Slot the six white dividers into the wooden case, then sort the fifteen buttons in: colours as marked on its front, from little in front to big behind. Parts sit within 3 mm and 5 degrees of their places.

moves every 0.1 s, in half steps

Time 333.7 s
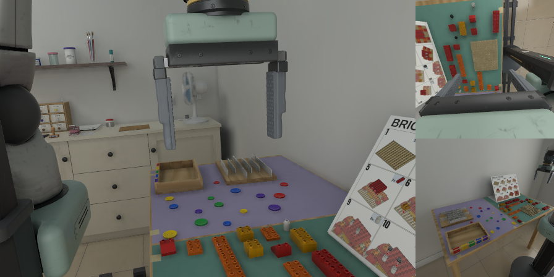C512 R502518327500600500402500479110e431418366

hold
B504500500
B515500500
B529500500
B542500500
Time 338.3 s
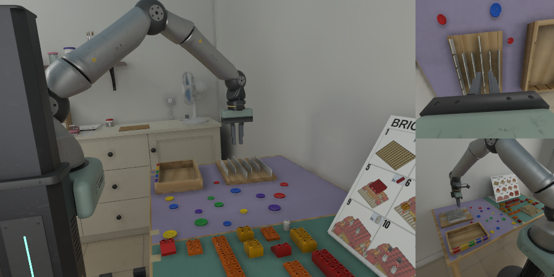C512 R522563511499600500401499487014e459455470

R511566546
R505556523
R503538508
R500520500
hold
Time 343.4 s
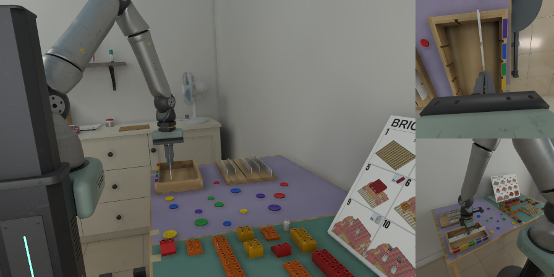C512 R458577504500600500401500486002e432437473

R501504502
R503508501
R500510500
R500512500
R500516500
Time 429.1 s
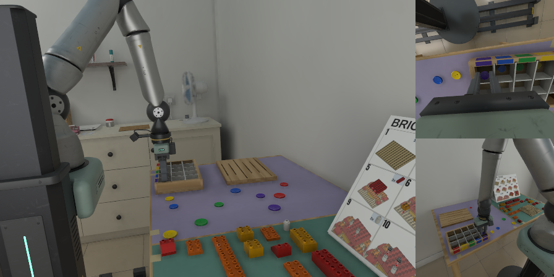C512 R456582480500600500485500599020e434436471

R500512500
R500520500
R500526500
R501524502
R500518500
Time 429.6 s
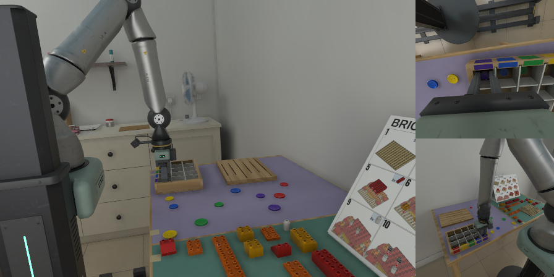C512 R456588480500600500485500599020e440440472

R500510500
hold
hold
hold
R500500500500500500510
R500500500500500500503
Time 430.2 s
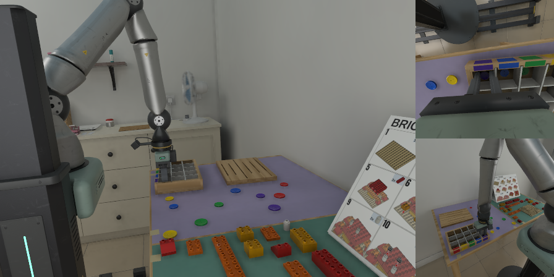C512 R456589480500600500485500599020e441441472

R500500500500500500497
R500500500500500500495
R500498500
R500484500
R500468500
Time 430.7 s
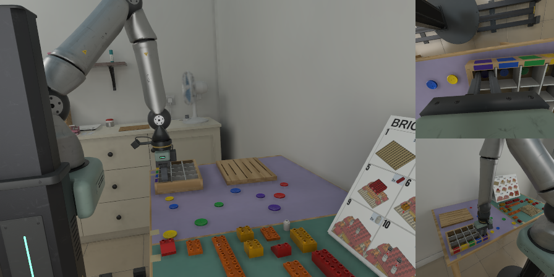C512 R456587480500600500485500599018e440440472

R500452500
R504444499
R532454498
R563472497500500500520
R589490497
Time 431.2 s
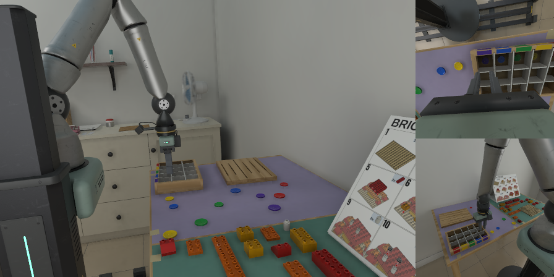C512 R463576480500600500486500599036e431433468

R600498496
R608502496
R608502496
R607502494
R606500497
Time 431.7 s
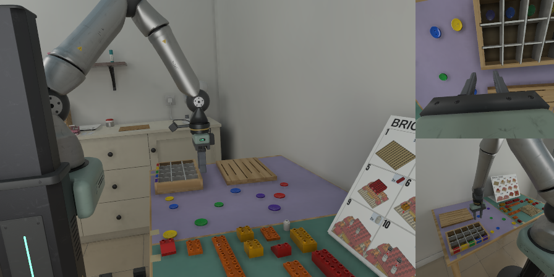C512 R491576479500600500485500599038e444441469

R606500497
R606502497
R607502494e548548507
R607500494e547550505
R606502497e551554497
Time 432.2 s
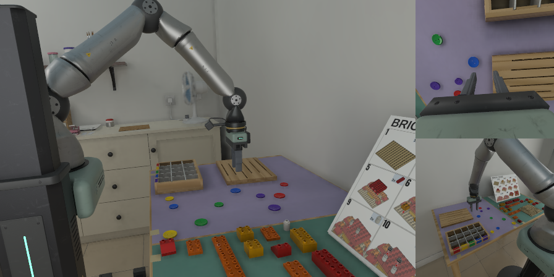C512 R521576478500600500485500599038e457453470

R606502497e554558491
R606502497
R605502496
R598508496
R585516499
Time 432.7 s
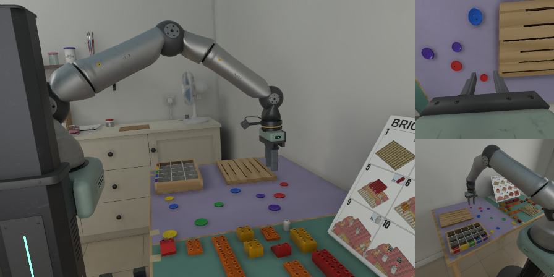C512 R549577476499600500485500599038e472472466

R558522500
R529524500
R508514502
hold
R500500500
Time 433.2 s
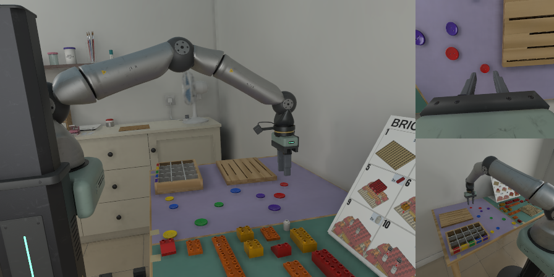C512 R557581476500600500485500599038e478481464

hold
R500502500
R498512501
R498526501
R500536500
R502538499
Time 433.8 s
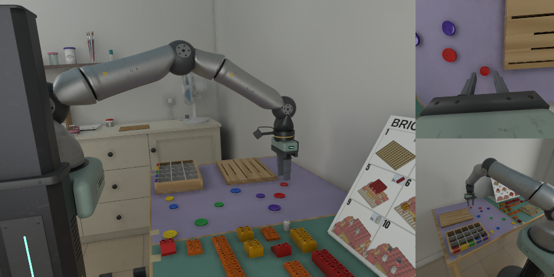C512 R557586476500600500485500599038e478484464

R500534500
R500526500
R500514500
hold
hold
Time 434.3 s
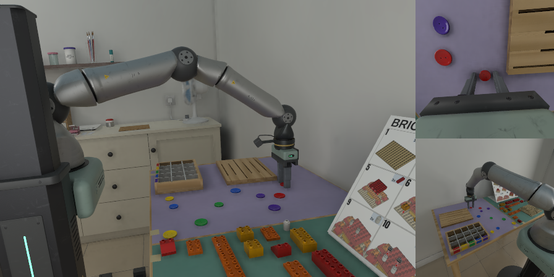C512 R557592476500600500485500599038e480488464

R500500500500500500485
hold
hold
hold
R500490500499500498495
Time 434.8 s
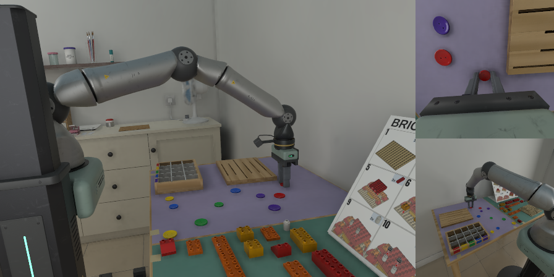C512 R557592476500600500485500599026e480488464

R500474500
R493450504500500500500
R481428510
R456432524
R425458540
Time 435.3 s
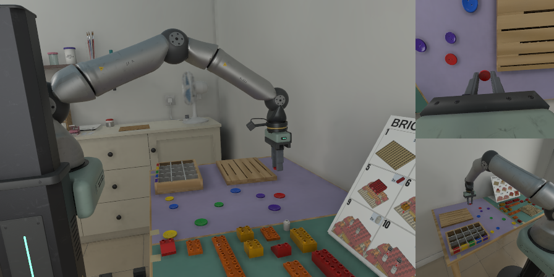C512 R550577480501600500485500599026e474475466

R408484549
R401494553
R401500553
R401502553
R403500552
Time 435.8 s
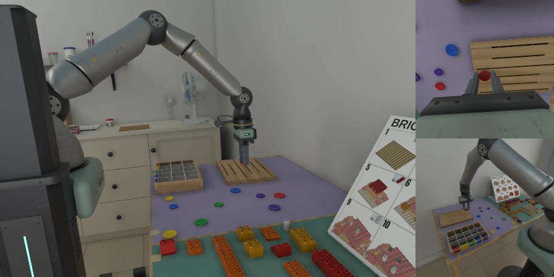C512 R523576495501600500485500599026e458460476

R403500552
R403500552
R403502552
R403502552
R403500552
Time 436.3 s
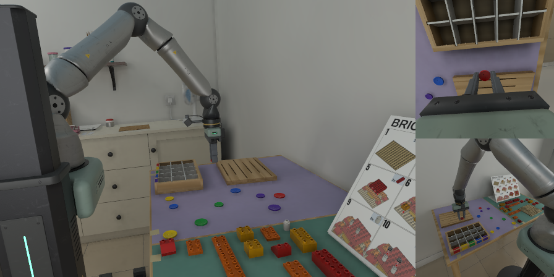C512 R496576509501600500486500599026e442451484

R401500553
R401500553
R403502552
R407502552
R415506546
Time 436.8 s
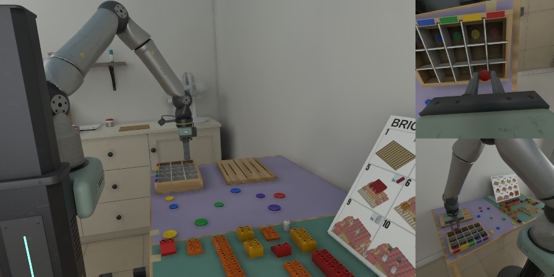C512 R470577523501600500486500599026e425447490

R429512537
R450520526
R471528514
R488524508
hold
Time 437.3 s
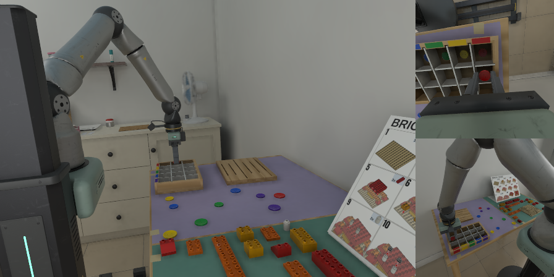C512 R460582529500600500485500599026e419450495

R500502500
hold
hold
R500500500500500500510
R500500500500500500507
hold
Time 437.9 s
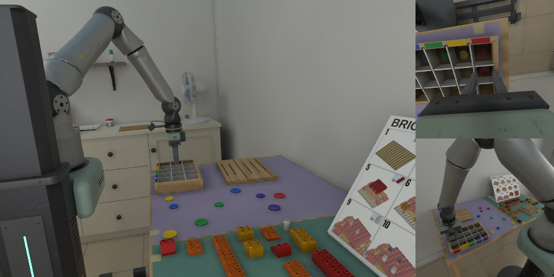C512 R460582529500600500485500599033e419450495

hold
R499492496
R499478491
R500472471500500500504
R502478441
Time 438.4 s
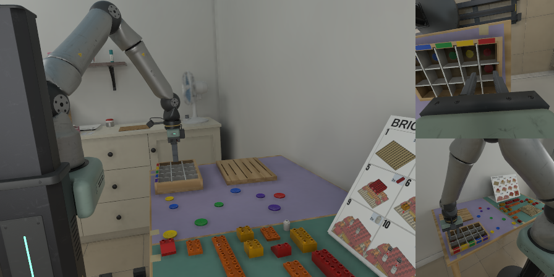C512 R460578524501600500486500599037e418447492

R502488412
R503494400
R503498395
R502500394
R502500394
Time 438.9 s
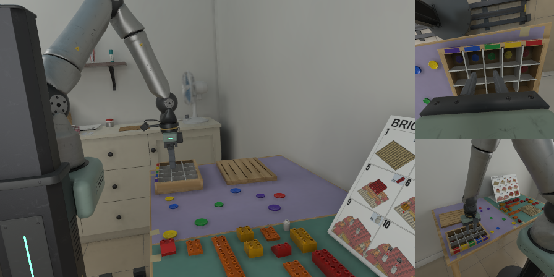C512 R461577496501600500486500599037e425437479

R502500394
R502500394
R502498394
R502502398
R502510408
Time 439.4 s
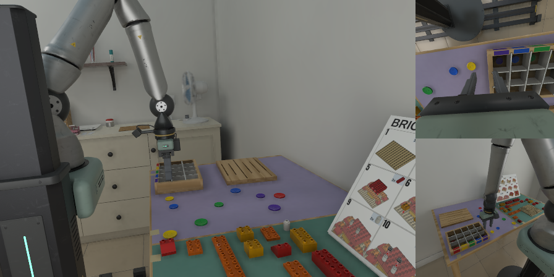C512 R461577467501600500485500599037e435431462

R501520430
R501526461
R502522484
hold
hold
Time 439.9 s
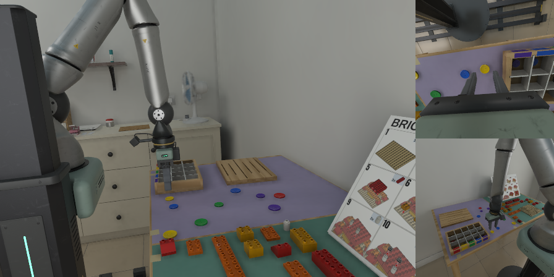C512 R461582459500600500485500599037e445434455

R498500501
hold
R500506500
R502518499
R502530499
R503538501
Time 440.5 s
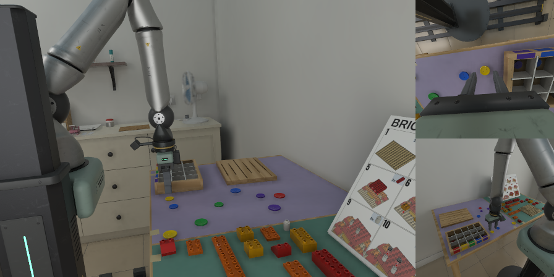C512 R461585459500600500485500599037e449437455

R501536502
R500528500
R499518498
R500508500
hold
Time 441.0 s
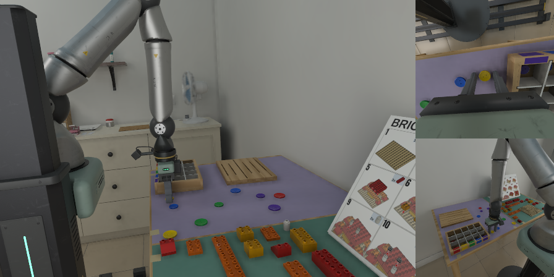C512 R461592459500600500485500599037e456443455

hold
R500500500500500500486
hold
hold
hold
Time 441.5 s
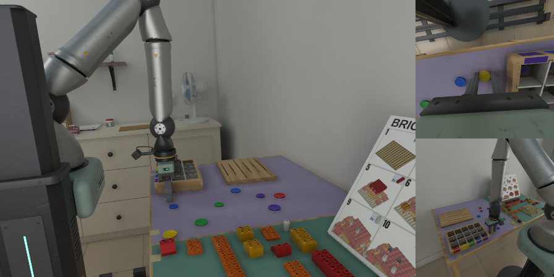C512 R462592459500600500485500599027e456443455

R500492500
R500476500500500500495
R499452503
R500426507
R500430533
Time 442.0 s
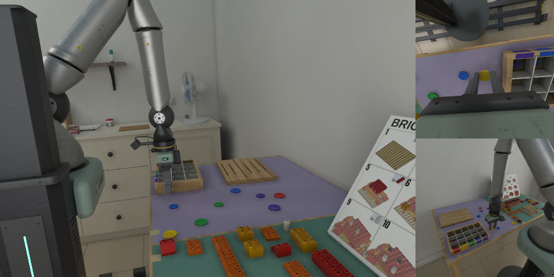C512 R462582460500600500485500599026e445434455

R500460572
R501486600
R499496608
R501500610
R501502610
